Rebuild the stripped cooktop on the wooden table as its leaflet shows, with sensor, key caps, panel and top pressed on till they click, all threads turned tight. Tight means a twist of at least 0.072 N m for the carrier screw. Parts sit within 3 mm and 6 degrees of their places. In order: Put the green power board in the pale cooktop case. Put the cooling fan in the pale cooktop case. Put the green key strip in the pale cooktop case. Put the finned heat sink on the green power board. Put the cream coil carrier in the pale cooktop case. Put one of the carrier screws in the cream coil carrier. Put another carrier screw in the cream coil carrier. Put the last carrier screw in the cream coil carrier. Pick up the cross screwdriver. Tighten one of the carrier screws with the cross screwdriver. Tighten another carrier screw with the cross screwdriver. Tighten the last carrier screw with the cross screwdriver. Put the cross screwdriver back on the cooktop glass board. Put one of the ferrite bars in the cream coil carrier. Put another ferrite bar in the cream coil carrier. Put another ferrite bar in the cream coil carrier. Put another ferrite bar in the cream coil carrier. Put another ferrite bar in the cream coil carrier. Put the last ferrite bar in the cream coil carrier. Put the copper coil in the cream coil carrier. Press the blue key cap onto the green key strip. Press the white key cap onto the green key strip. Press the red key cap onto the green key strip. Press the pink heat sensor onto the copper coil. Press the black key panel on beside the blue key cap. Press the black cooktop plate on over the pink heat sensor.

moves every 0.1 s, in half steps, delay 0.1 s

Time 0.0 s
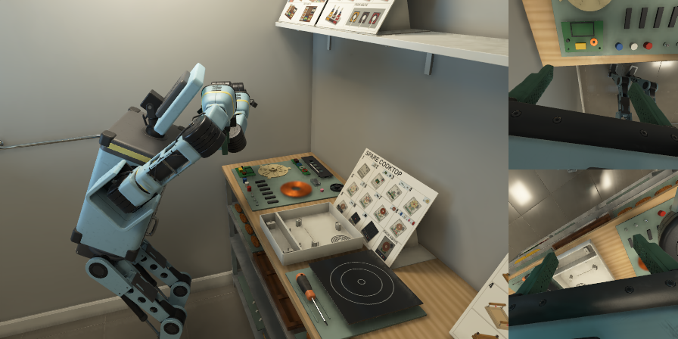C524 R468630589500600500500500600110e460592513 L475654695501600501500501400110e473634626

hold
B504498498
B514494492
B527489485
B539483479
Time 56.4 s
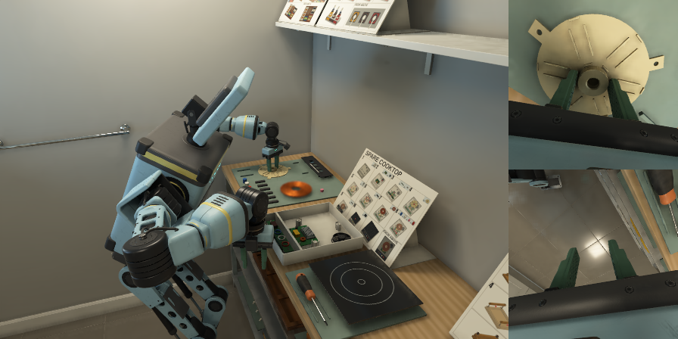C524 R494678472500600500599500487044e439626417 L516710707500600499431499427042e440643706

hold
L500496500
L500472500
L502444498
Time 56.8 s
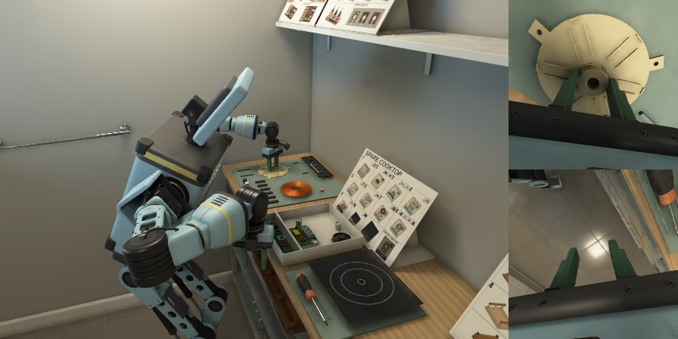C524 R494678472500600500599500487044e439626417 L516709707500600500431499427041e440643706

L503426482e498502500
L507424461e510508501
Re500506498 L517446435
L525474408
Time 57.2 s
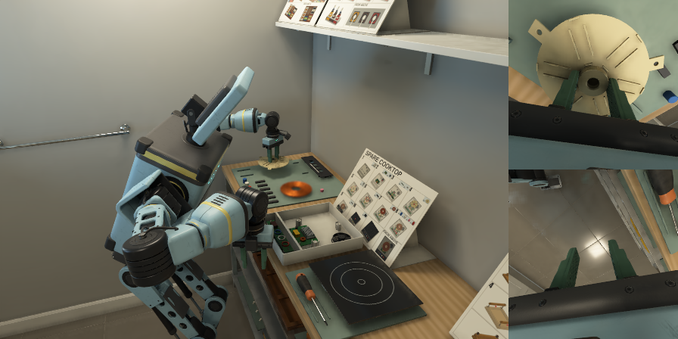C524 R494678472500600500599500487044e439625417 L517694701500600500431500427041e440643706

L527492396
L527498394500498500500
L526500394
L526500392
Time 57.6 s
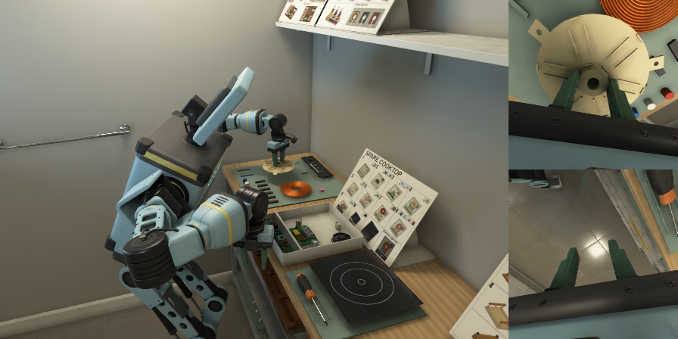C524 R494678472500600500599500487044e439626417 L523692678500600500432500427041e449642705

L526500392
L526500392
L527500394
L524500394
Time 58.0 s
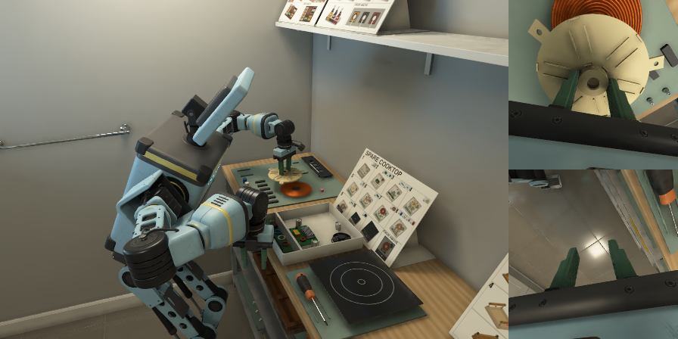C524 R494678472500600500599500487044e439626417 L529692654500600501432500427041e466640703

L526500394e591490461
L526498394e591488453
L527498394498498500500e588492448
L525500394e586496440
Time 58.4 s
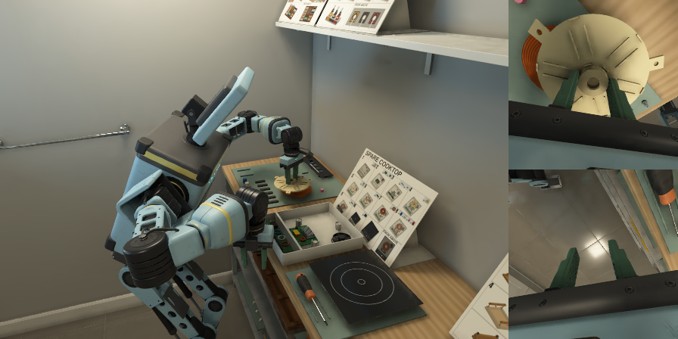C524 R494678472500600500599500487044e439626417 L535692631500600501432500426041e486639694

L526500394e583494432
L527500396e577492426
L525502396e571494423
L527498394
